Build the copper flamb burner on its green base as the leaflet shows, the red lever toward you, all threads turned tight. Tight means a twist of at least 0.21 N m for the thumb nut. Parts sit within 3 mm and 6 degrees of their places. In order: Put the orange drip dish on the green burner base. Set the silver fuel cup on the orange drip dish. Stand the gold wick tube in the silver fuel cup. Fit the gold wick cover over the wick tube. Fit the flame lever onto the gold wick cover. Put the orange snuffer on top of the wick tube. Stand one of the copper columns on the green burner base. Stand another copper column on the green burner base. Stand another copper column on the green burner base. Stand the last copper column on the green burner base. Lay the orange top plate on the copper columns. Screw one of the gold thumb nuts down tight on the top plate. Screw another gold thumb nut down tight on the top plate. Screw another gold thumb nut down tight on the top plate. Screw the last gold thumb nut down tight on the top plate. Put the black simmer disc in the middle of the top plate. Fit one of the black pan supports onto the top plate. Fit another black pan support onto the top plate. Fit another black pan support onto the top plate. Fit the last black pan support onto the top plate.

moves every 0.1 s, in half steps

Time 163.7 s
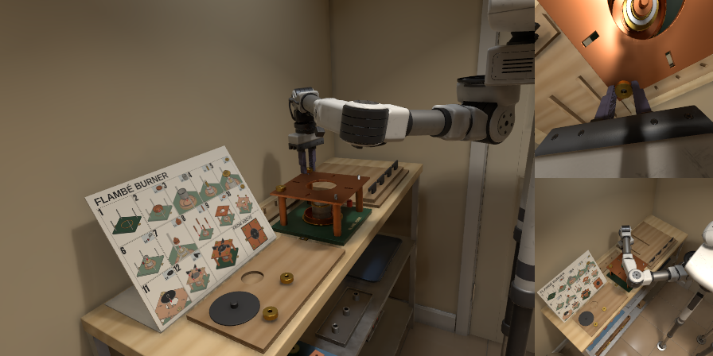C519 R523594523500600499414500449028e546542437

R500500498500620500500
R500500498500620500500e498518500
R500500498500620500500
R500500498500620500500
R500500498500620500500
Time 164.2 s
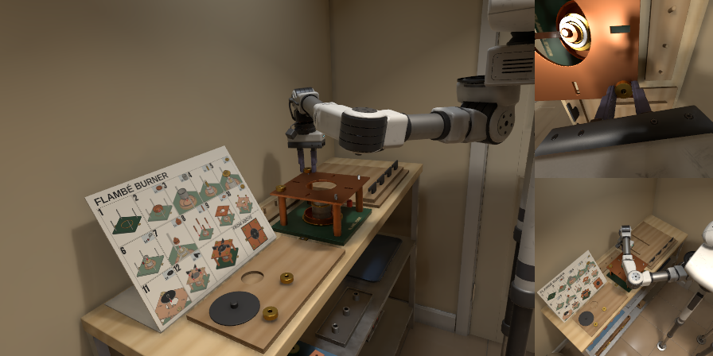C519 R523594523500600499413501549028e545545437

R500500498500622500500
R500500498500622500500
R500500498500620500500
R498500498500620500500
R498500498500622500500
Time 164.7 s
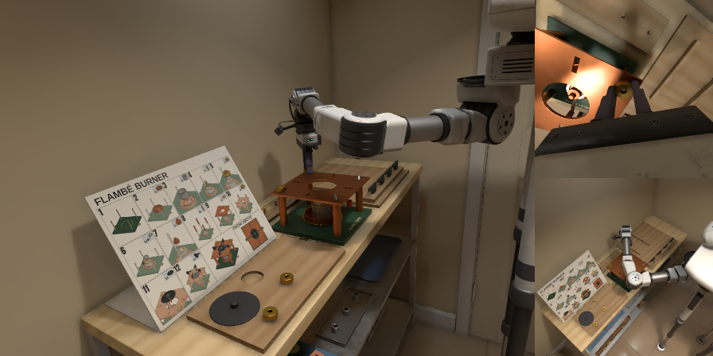C519 R523594523500600499500501600028e545548437

R498500498500622500500
R500500500500620500500
R500500500500620500500e500514498
R500500500500612500510
R500500500500574500508
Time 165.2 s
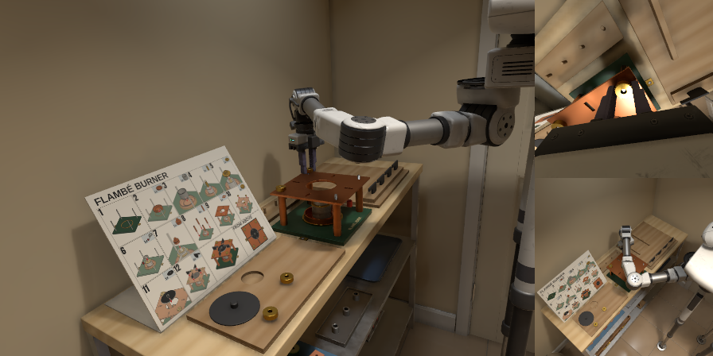C519 R523594523500600499581500558028e545550437

hold
R500500500500506500500
R500500500500492500500
R500500500500452500500
R500500500500410500500
